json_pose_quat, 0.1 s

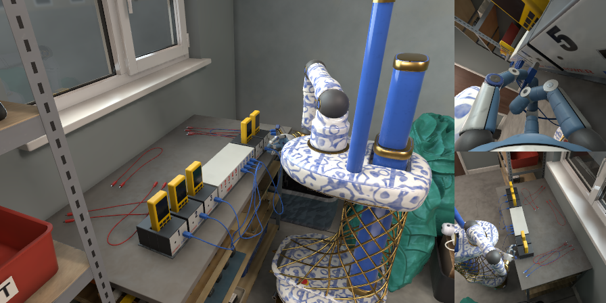R 338 -87 804, 49 87 -2, 7 -7 -100, 13, tips 0 -13 144, -18 -10 95, -3 8 145. Base. Camera -124 1176 1501, 42 -78 -47, -89 -46 -4
{"arm": {"position": [0.338, -0.087, 0.804], "rotation": [0.667, -0.699, 0.149, -0.211], "gripper": 0.013, "thumb": [0.000, -0.013, 0.144], "index": [-0.018, -0.010, 0.095], "middle": [-0.003, 0.008, 0.145]}, "base": [0.000, 0.000, 0.000]}

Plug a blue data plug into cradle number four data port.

{"arm": {"position": [0.341, -0.087, 0.803], "rotation": [0.666, -0.698, 0.155, -0.211], "gripper": 0.000, "thumb": [0.000, -0.001, 0.138], "middle": [0.006, -0.012, 0.134]}}
